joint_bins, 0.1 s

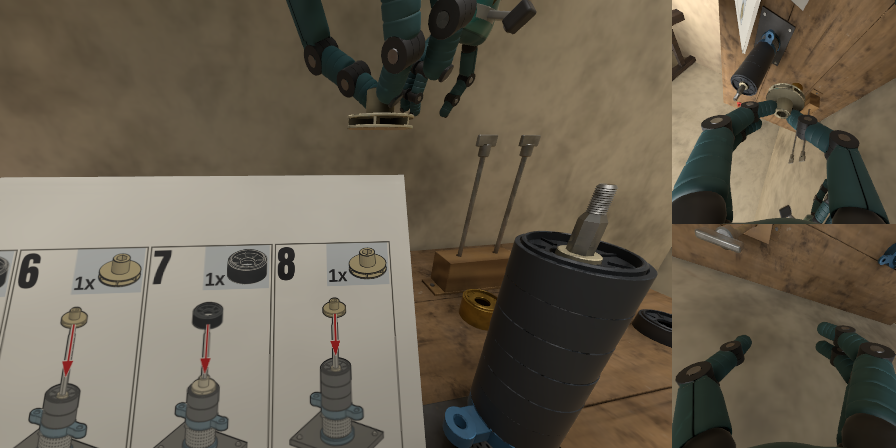R joints 125 81 -87 100 101 -72 -65, 583 -243 335, 35 15 -92, -37 93 1, 73, tips 0 -46 145, 12 44 147, -12 44 147. L joints 130 54 -81 123 107 -52 -58, 360 -74 316, 2 -51 -86, 91 36 -20, 18, tips 0 11 145, 12 -15 144, -12 -33 146. Torso joints 411. Base. Head -10 20. Camera 192 -14 280, 92 -16 -35, -17 -99 0

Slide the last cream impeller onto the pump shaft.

128 127 128 127 128 128 128 148 128 128 128 128 128 128 128 128 128 127 128 128 128 128 128 127 5 128 128 128 128 128 128 128 128 128 128 124 122 128 128 128
